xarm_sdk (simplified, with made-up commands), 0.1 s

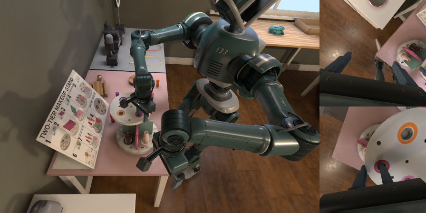R 465 47 207, 0 -2 -100, 32 -95 2, 33. L 514 338 324, 0 0 -100, 0 -100 0, 110. Base. Camera 664 507 836, -35 -57 -74, -89 45 8
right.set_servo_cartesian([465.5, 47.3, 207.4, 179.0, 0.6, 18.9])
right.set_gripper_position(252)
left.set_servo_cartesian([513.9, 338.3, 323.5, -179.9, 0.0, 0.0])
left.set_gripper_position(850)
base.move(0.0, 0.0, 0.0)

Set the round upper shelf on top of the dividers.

right.set_servo_cartesian([453.0, 81.1, 199.9, 178.5, 0.5, 19.0])
right.set_gripper_position(0)
left.set_servo_cartesian([513.6, 338.7, 323.6, -180.0, -0.1, 0.0])
base.move(-0.1, -0.1, 0.0)
